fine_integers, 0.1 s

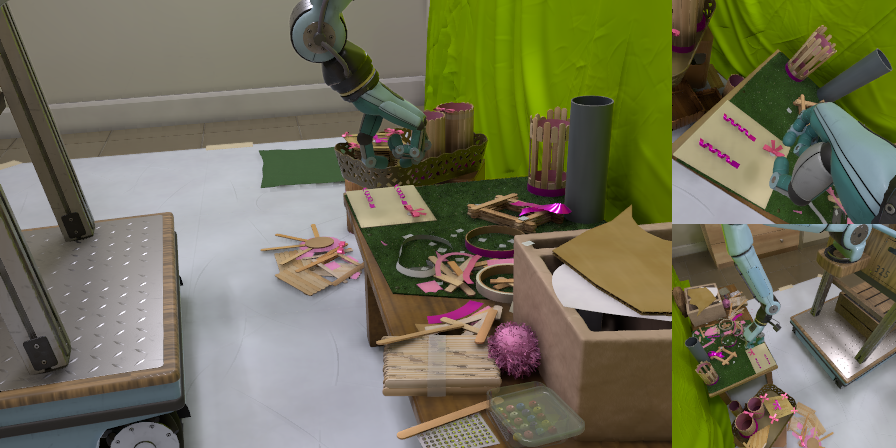R 709 -76 67, -5 0 -100, 100 1 -5, 7, tips 18 31 106, 18 63 108, 7 43 74, -10 40 66, -21 39 59. Camera 429 -1150 458, 16 91 -39, 98 -20 -5
70930,-7613,6749,-21788,-22083,594,717,1774,3111,10583,1770,6316,10772,654,4339,7384,-990,3993,6584,-2140,3888,5941

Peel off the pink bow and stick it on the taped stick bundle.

70729,-9055,5781,-21629,-22251,591,728,1776,3102,10584,1748,6286,10757,651,4342,7397,-992,3995,6596,-2077,3890,5862
